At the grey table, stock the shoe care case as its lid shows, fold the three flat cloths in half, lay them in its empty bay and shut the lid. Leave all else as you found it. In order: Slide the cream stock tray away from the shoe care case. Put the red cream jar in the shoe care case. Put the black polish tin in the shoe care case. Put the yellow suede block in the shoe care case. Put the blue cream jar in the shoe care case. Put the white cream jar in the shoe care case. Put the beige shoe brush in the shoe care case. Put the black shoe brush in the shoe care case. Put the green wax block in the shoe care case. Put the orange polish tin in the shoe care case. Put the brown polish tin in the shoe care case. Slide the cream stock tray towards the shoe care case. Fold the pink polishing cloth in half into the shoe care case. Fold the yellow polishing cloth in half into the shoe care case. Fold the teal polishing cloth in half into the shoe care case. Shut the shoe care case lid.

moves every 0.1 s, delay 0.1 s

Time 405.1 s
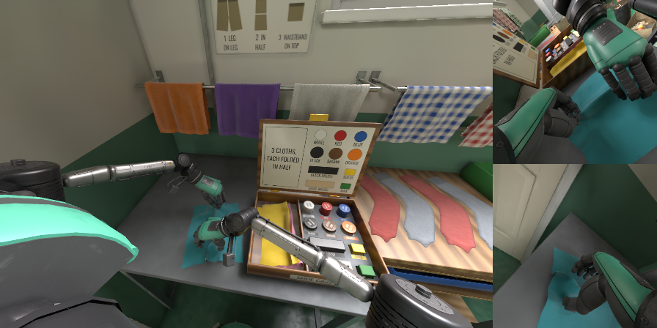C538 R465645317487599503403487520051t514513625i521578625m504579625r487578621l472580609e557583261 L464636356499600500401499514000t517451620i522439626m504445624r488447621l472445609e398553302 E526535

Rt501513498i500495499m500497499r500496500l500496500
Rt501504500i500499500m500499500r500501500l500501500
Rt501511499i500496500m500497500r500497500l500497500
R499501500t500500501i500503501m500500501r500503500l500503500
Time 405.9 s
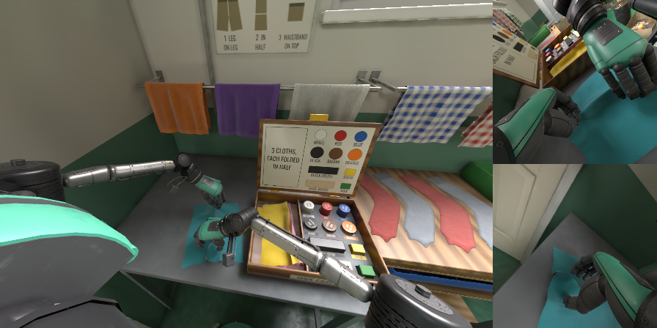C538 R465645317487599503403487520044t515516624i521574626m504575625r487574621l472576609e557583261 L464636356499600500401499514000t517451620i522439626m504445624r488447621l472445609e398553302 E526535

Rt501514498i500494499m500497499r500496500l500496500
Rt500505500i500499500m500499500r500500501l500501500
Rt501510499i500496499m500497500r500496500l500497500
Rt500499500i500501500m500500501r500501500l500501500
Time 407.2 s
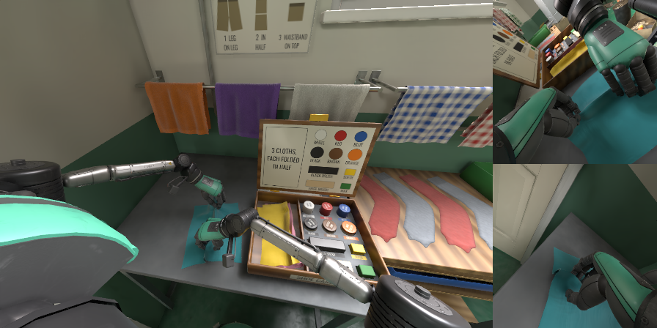C538 R464645317487599503403487520026t515527624i521566625m504569625r487565622l473567610e557584261 L464636356499600500401499514000t517451620i522439626m504445624r488447621l472445609e398553302 E526535

R499502500t502517495i499494498m500497499l500499500
Rt502521494i499490498m500495499
Rt500492502i500501501m500498501r500501500l500501500
R500500500t499494503i500503502m500500501r500498500l500498500
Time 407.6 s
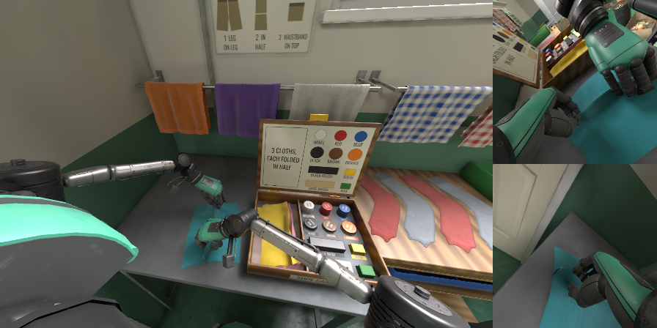C538 R464646317487599503403487520006t516542620i520560623m504565624r487564622l472566609e557584260 L464636356499600500401499514000t517451620i522439626m504445624r488447621l472445609e398553302 E526535

R500501500t500504500i500497500m500498500r500497500l500497500
R501503500t499494503i500501501m500499501r500499500l500499500
Rt499496501i500501500m500499500r500497500l500497500
R499503500t500501500i500498500m500498500r500496500l500496500
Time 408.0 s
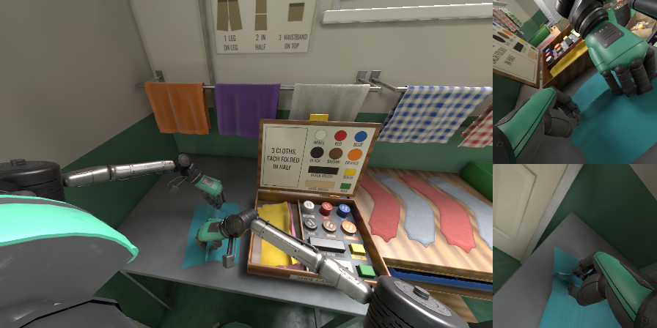C538 R464646317487599503403486520007t516540622i520559624m504564625r487562622l472564609e557584261 L464636357499600500401499514000t517451620i522439626m504445624r488447621l472445609e398553302 E526535

Rt500505499i500494499m500496499
Rt500506498
Rt501513495i500493497m500496498l500499500 Lr500501500
Rt502517493i500492496m500495498r500498500l500498500
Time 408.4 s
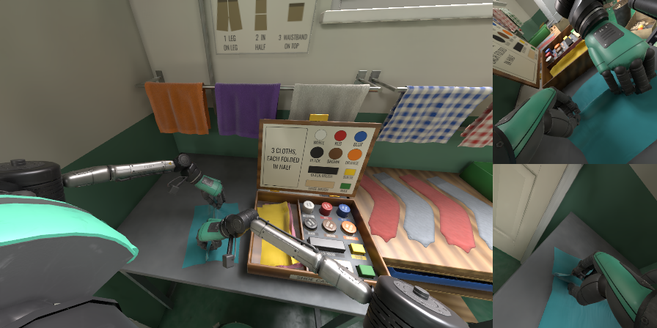C538 R464646317487599503403486520004t516540622i521557624m504561624r487558622l472560609e557584261 L464636357499600500401499514000t517451620i522439626m504445624r488447621l472445609e398553302 E526535

R499502499i500491497
hold
R499502499t501515494
R499503499t502516493i499490496m500496499r500499500l500499500
Ri499489496
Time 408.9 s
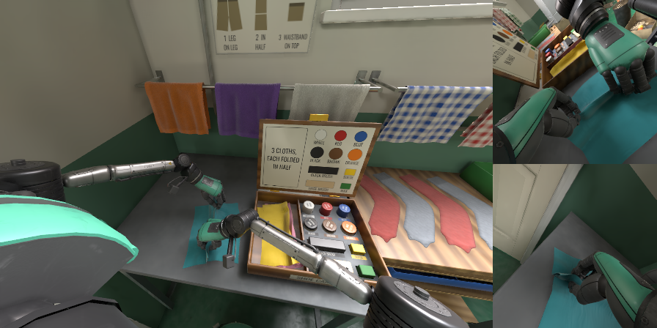C538 R464646317487599503403486520000t516543622i521557624m504558624r487556622l472558609e557584260 L464636356499600500401499514000t517451620i522439626m504445624r488448621l472445609e398553302 E526535

Rt502517493r500498500
Rm501496499l501499500
R499503499
R499502499i499488496m501495499
Rm500495498l500499500
Rt502518492r500499500
Ri499487495m500495498l500499500
Rl500499500
Ri500487495
Rr500499500
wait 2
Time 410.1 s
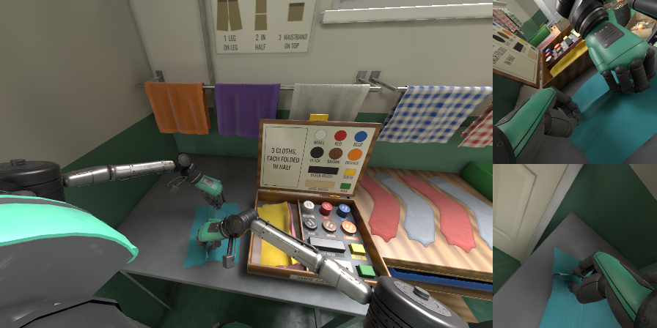C538 R464646317487599503403486520000t516543622i521557625m504557624r487554622l472555609e557584260 L464636356499600500401499514000t517451620i522439626m504445624r488448621l472445609e398553302 E526535

R499501499 L500499500
R499499499 L501497500
R499495499 L501493500
R500491499m500495498 L502490500500501499500
R500488499 L503488501500502499500
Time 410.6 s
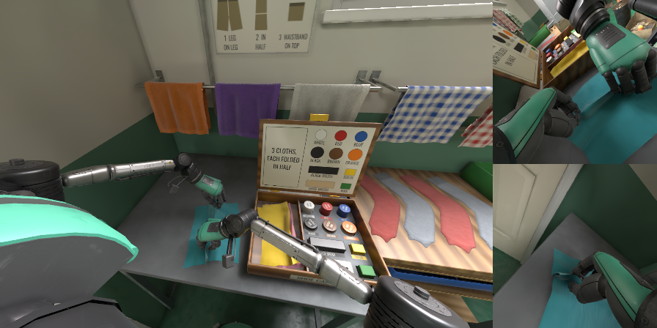C538 R464645317487599503403486520000t516543622i522557625m504557624r487553622l472555609e557584260 L464634356499600499401499514000t517451620i522439626m504445624r488448621l472445609e398552302 E526535

R500486499500499499500 L504486501500502499500
R500484500499499498500 L504487501500501499500
R499482500499499497500l500499500 L503488500500501499500
R498481499499499497500 L502489500
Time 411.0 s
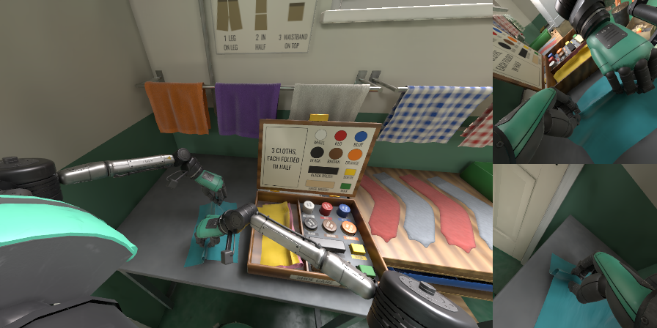C538 R464639317488599502403488519000t516543622i522557625m504557624r487553622l472555609e558582262 L466629357501600500401501516000t517451620i522439626m504445624r488448621l472445609e397551302 E526535

R499481499499499497500 L502489500
R499482500 L502490500
R499484500500500498500 L502490500
R500486500500500498500 L501490500
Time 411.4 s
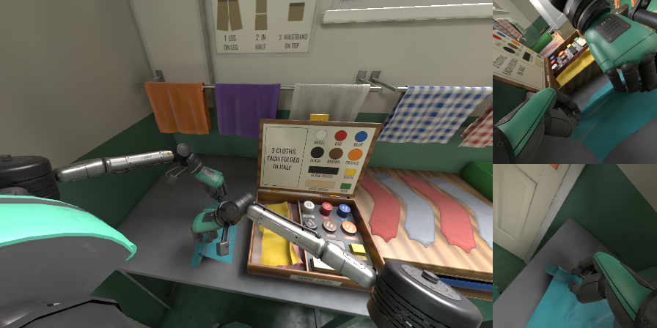C538 R464632317492600501402492518000t516543622i522557625m504557624r487553622l472554609e559578264 L467625357502600500401502517000t517451620i522439626m504445624r488448621l472445609e397550301 E526535

R500486499 L501491500
R500487499499499499500e502490506 L501491500
R499487500e502487508 L502491500
R499488500500500499500e502487507 L502491501
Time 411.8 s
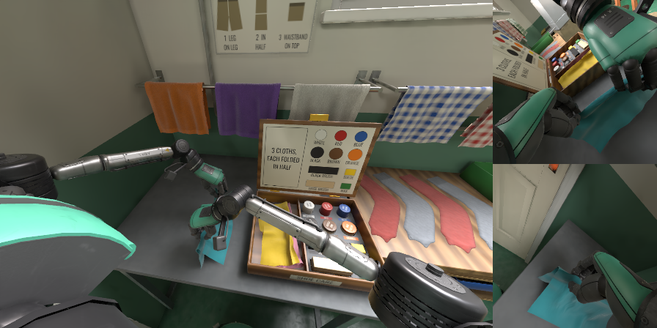C538 R464626317494600501402494518000t516543622i522557625m504557624r487553622l472554609e559575266 L467621357501600499401501517000t517451620i522439626m504445624r488448621l472445609e396549301 E526535

R499488499500500499500e503488506 L501492501
R500488499e502490505 L501492500
R500489499 L501492500
R500489500500500499500 L501492500
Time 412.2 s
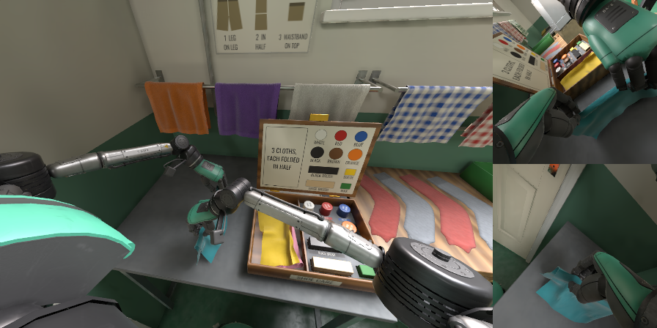C538 R464621317495600500402495517000t516543622i522557625m504557624r487553622l472554609e560570269 L468617357501600499401501517000t517451620i522439626m504445624r488448621l472445609e396548301 E526535

R500490500 L501493500
R499490499500499499500 L500493500
R500491499 L500494500
R500492499499500499500 L500494500
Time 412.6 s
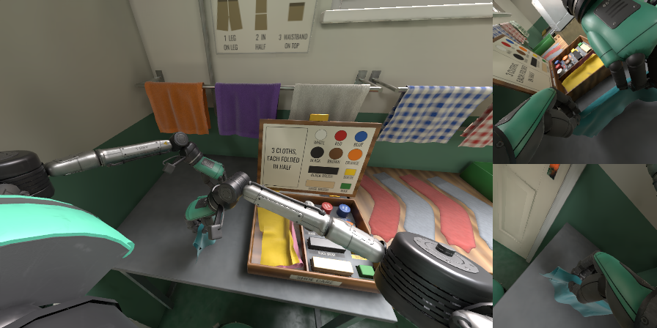C538 R464617317497600500401497517000t516543622i522557625m504557624r487553622l472554609e560568270 L468614357501600500401501517000t517451620i522439626m504445624r488448621l472445609e396547301 E526535

R500493500r500499499 L501495500
R499494500500500499500 L501496500
R500496500 L500497500
hold
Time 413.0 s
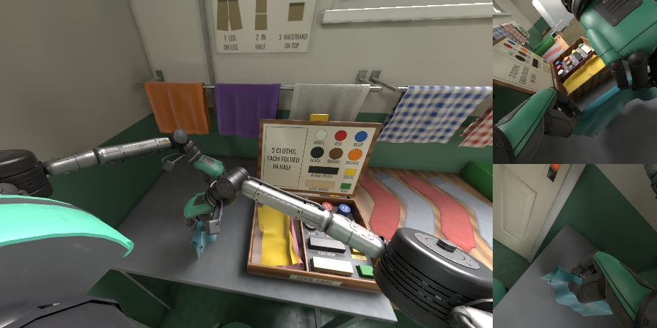C538 R464614317498600500401498517000t516543622i522557625m504557624r487553622l472554609e560566271 L468612357501600500401501517000t517451620i522439626m504445624r488448621l472445609e395547300 E526535

hold
hold
hold
hold
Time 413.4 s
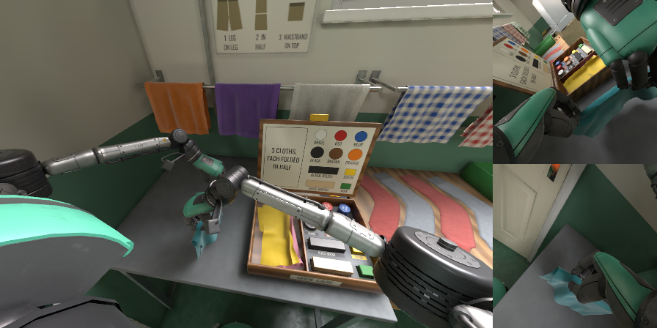C538 R464613317498600500401498517000t516543622i522557625m504557624r487553622l472554609e560566271 L468612357501600500401502517000t517451620i522439626m504445624r488448621l472445609e395547300 E526535

hold
hold
hold
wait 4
R501499500e502496501 L502500501
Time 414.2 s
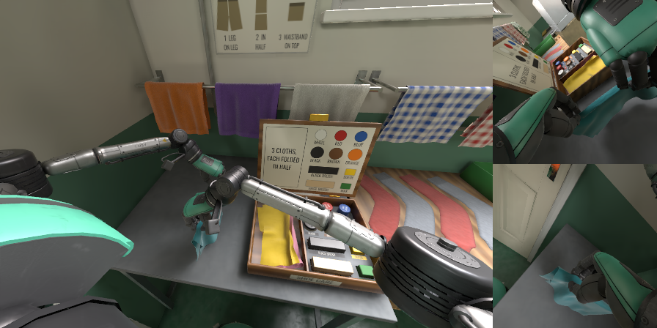C538 R464613317498600500401498517000t516543622i522557625m504557624r487553622l472554609e560566271 L468612357501600499401502517000t517451620i522439626m504445624r488448621l472445609e395547300 E526535

R503499501e504493502 L504500502
R506500502e506492502 L506500503
R509500502e507494501 L508500503
R510500502e508496500 L510499502
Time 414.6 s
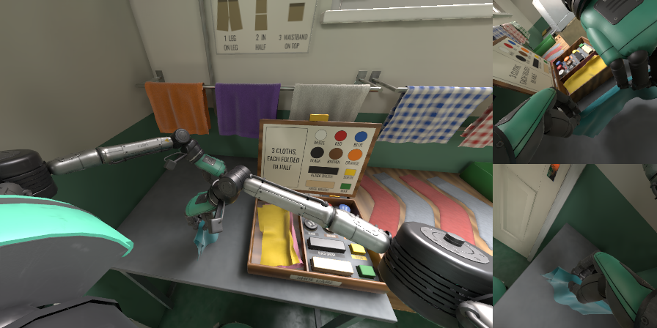C538 R466614318498600500401498517000t516543622i522557625m504557624r487553622l472554609e561564272 L470612358501600499401502517000t517451620i522439626m504445624r488448621l472445609e396547301 E526535

R510499502 L511499502
R511500502 L511500502
R512500501 L512500502
R513500501 L512500502
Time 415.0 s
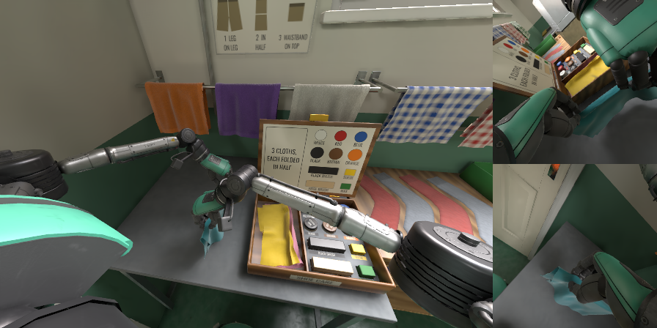C538 R470614319498600500401498517000t516543622i522557625m504557624r487553622l472554609e565563271 L475612359501600499401502517000t517451620i522439626m504445624r488448621l472445609e399549304 E526535

R513500501 L513500501
R513500500 L514501500
R514500500 L514501500
R514500500 L514501500
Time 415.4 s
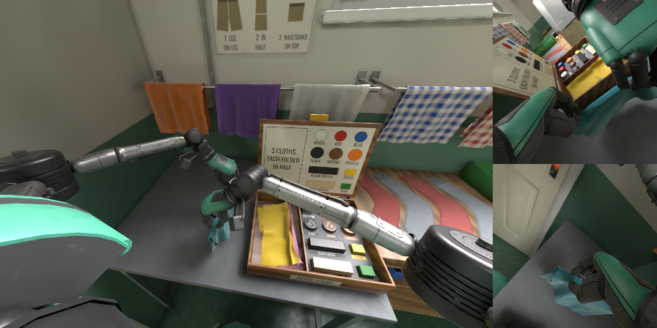C538 R476614319498600500401498517000t516543622i522557625m504557624r487553622l472554609e569563270 L480613359501600499401502517000t517451620i522439626m504445624r488448621l472445609e401551306 E526535

R515501500 L515500500
R515501499 L516501499
R516501499 L516501499
R516501498 L516501499
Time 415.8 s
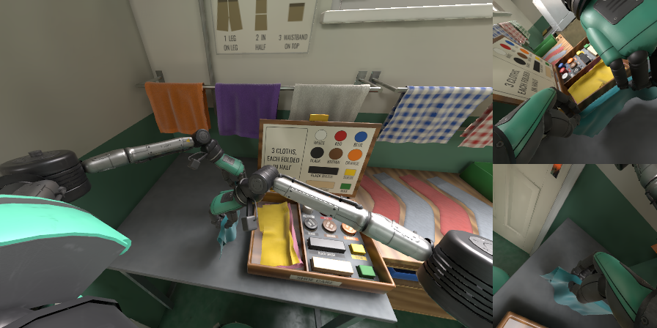C538 R482614319498600500401498517000t516543622i522557625m504557624r487553622l472554609e574564268 L487613359501600499401501517000t517451620i522439626m504445624r488448621l472445609e405552308 E526535

R516501498 L516501499
R516501498 L516501498
R517501498 L516501498
R517501497 L517501497
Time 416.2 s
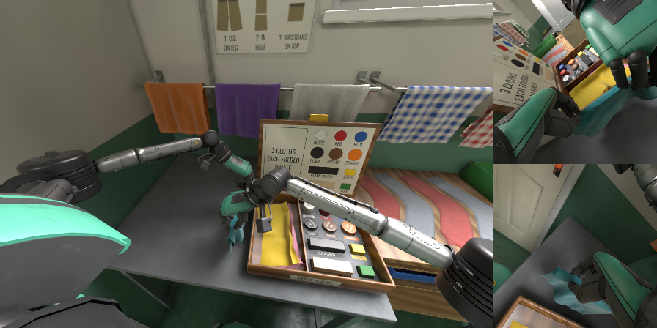C538 R489615318498600500401498517000t516543622i522557625m504557624r487553622l472554609e579565266 L493614358501600499401502517000t517451620i522439626m504445624r488448621l472445609e408554311 E526535

R518502497 L518502497
R519503497 L520503496
R521504496 L521504497
R523506496 L522506496
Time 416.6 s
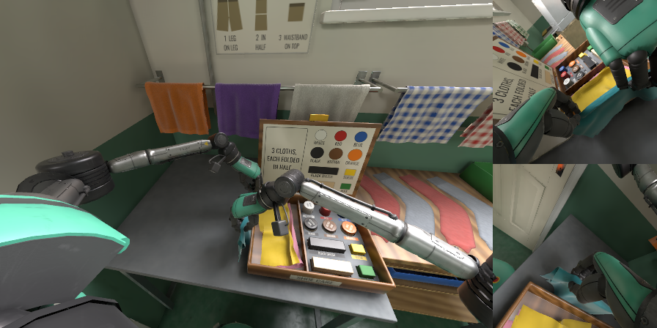C538 R497616317498600500401498517000t516543622i522557625m504557624r487553622l472554609e585565262 L501615357501600499401502517000t517451620i522439626m504445624r488448621l472445609e413556313 E526535

R523507496 L523507496
R522507496500500499500 L523508496
R522508496 L522508496501500499500
R522509497500499499500 L521509496
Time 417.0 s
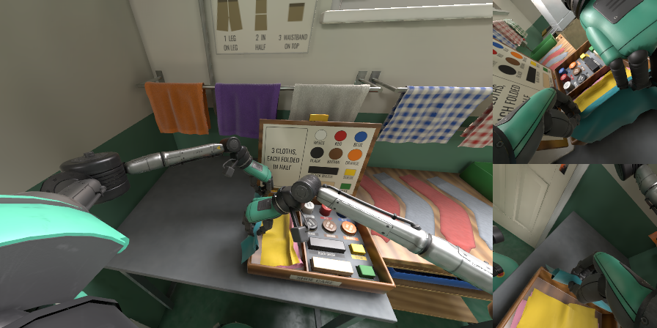C538 R506619315498600500401498517000t516543622i522557625m504557624r487553622l472554609e591567257 L511618356502600500401502517000t517451620i522439626m504445624r488448621l472445609e419559316 E526535

R521510497500499498500 L521510496500500498500
R520511496499500497500 L521511496500500497500
R520512496 L520512496500500497500
R520513497500500498500 L519512496500500498500
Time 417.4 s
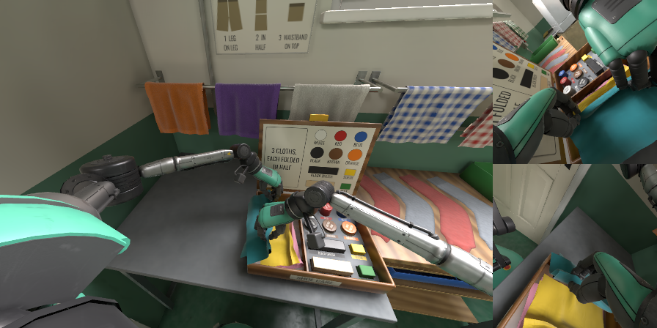C538 R515624314501600500401501516000t516543622i522557625m504557624r487553622l472554609e596568253 L520623354505600500402505517000t517451620i522439626m504445624r488448621l472445609e425562317 E526535

R519512497500500497500 L518512497500500498500
R516512497 L516512497500500498500
R514511498500500498500 L514511497500500497500
R512510498500500498500 L513510498
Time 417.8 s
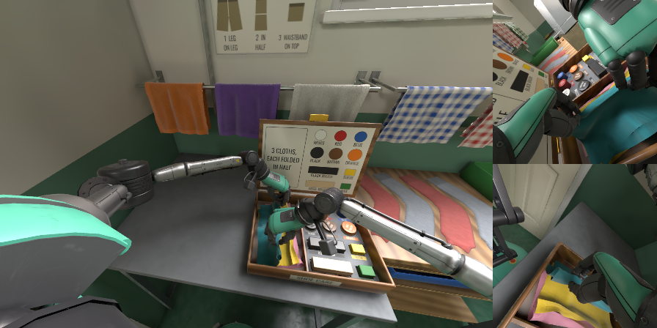C538 R523629313504600499401504516000t516543622i522557625m504557624r487553621l472554609e598569249 L528628353508600499402508517000t517451620i522439626m504445624r488448621l472445609e431565318 E526535

R512509498500500498500 L512509498500500498500
R511510498 L510510498
R510510498500500499500 L510509497500500499500
R509509499499500498500 L509509498500500498500
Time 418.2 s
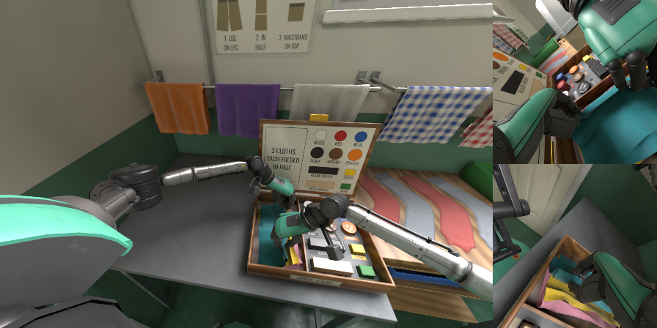C538 R528634312506600499401506516000t516543622i522557625m504557624r487553621l472554609e600569247 L533632352510600499402510517000t517451620i522439626m504445624r488448621l472445609e435568317 E526535

R508508499 L508508498
R505506499500500499500 L505506500500500499500
R503504499 L503504499
R502502499500500499500 L501502499
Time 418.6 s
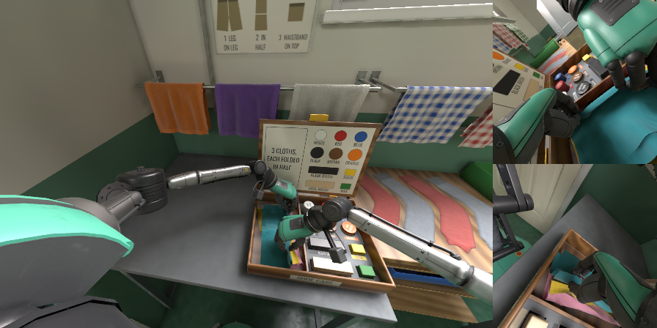C538 R531637311508600499402508516000t516543622i522557625m504557624r487553621l472554609e600570246 L536636351512599499402512517000t517451620i522439626m504445624r488448621l472445609e438570317 E526535

L500501500
hold
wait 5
Rt501516493i499489495m500496498r500501500l500501500 Lt500491496i499515495m500503499r499499500l500499500
R500499500t500503498i499497498m500502500r500506501l500507500 L499499500t499503500i499507497m500497500r499493500l500494500
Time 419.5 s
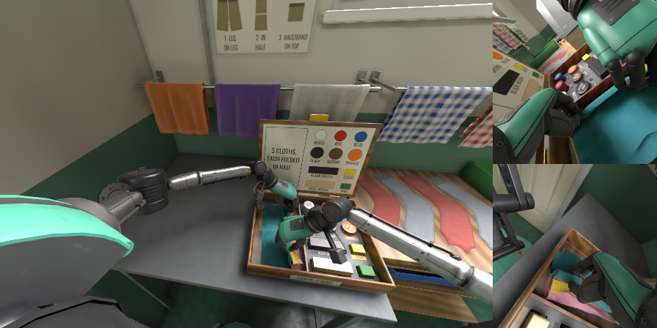C538 R531637311509600499402509516000t516543622i522557625m504557624r487553621l472554609e600570246 L536636351512599499402512517000t517451620i522439626m504445624r488448621l472445609e439571317 E526535

Rt499489502i499506500m500508501r500512500l500508500 Lt498517503i499498499m500491501r500488500l500489500
Rt499484503i499509501m500509501r500512500l500511500 L499498500t498521504i499494499m500489501r500488500l500491500
R499499500t499483503i500510501m500508501 Lt498521504i500492500r500491500l500492500
R500498500t499491501i500505500m500504500l500507500 Lt499510502i500495501l500495500
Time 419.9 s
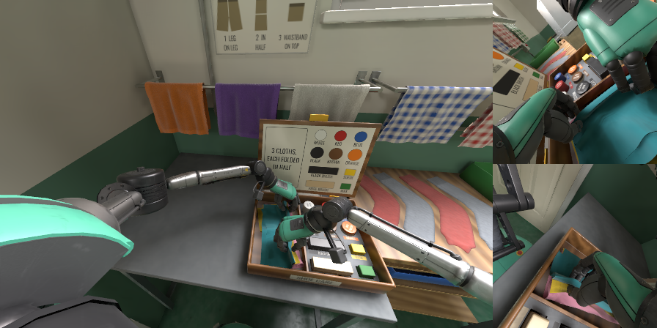C538 R531637311509600499402509516017t515532624i521564625m504564625r487564622l472564609e600570246 L535636351512599499402512517016t516467623i521436625m504436625r487436621l472435610e438571317 E526535

Rt500497500i500501500m500501500 L500499500t500503501
hold
Lt500499500
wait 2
R499498500 L500498499
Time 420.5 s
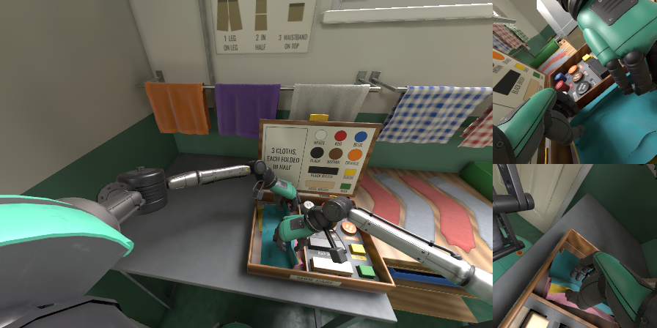C538 R531636311509600499402509516025t515527624i521566626m504567625r487566622l472569609e601570246 L535635351512599499402512517024t515473625i521433626m504434625r487433621l472431610e438571317 E526535

R500492500e497500496 L500492500e500491500
R500484500e494498492 L500484500e501483499
R500477500e492492492 L500476500500500499500e501477497
R500474499e493488493 L499473498e501476497
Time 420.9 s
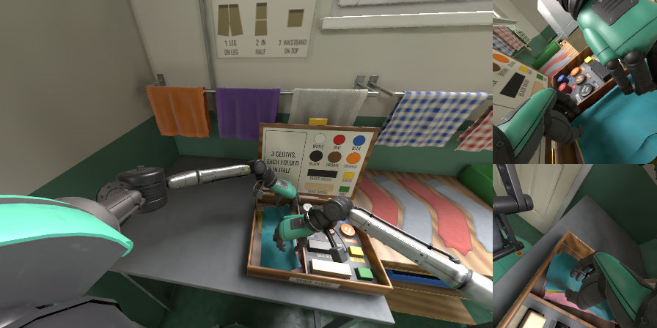C538 R532636312509600499402509516025t515527624i521566626m504567625r487566622l472569609e600574245 L536634352512599499402512517024t515473625i521433626m504434625r487433621l472431610e438571318 E526535

R500473500e493486494 L499473499e501476497
R499477500e494485495 L500477500e502478497
R500480500e494485496 L500481500e503479497
R500480500e495485495 L500481500e502479498
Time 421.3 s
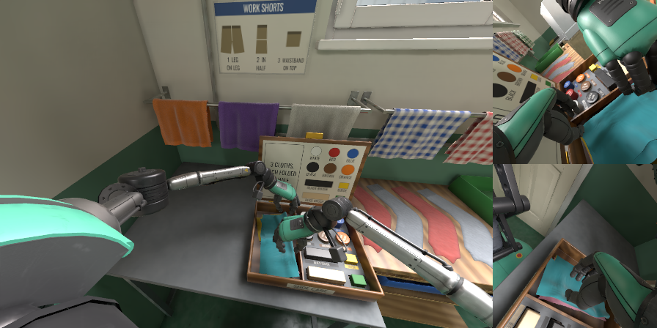C537 R533635315509600499402509516025t515527624i521566626m504567625r487566622l472569609e598578245 L537634355513599499402513517024t515473625i521433626m504434625r487433621l472431610e440571319 E526535

R500480500e495485496 L500480500e502479498
R500481499e495485496 L500480500e502480498
R500480500e495485496 L500480499e502479498
R500480500e494486496 L500480499e502479499
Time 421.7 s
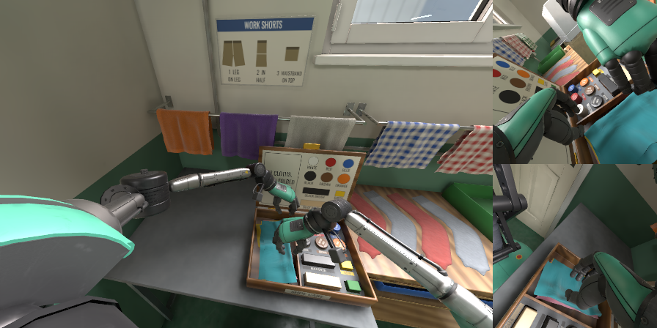C536 R534636316509600499402509516025t515527624i521566626m504567625r487566622l472569609e596581245 L537635356512599498402513517024t515473625i521433626m504434625r487433621l472431610e441572319 E526535

R500484500e493488496 L500484500e503481498
R499491500e493493496 L500491500e504487498
Re495499497
hold
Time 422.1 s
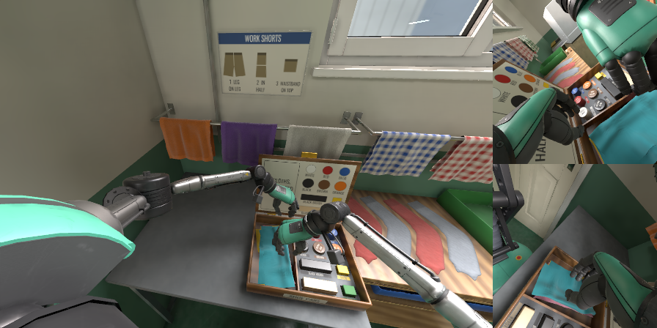C536 R534638316509600499402509516025t515527624i521566626m504567625r487566622l472569609e594584244 L538637356512599498402513517024t515473625i521433626m504434625r487433621l472431610e442572319 E526535

R501500500
hold
hold
R501497500500502501500 L498498500
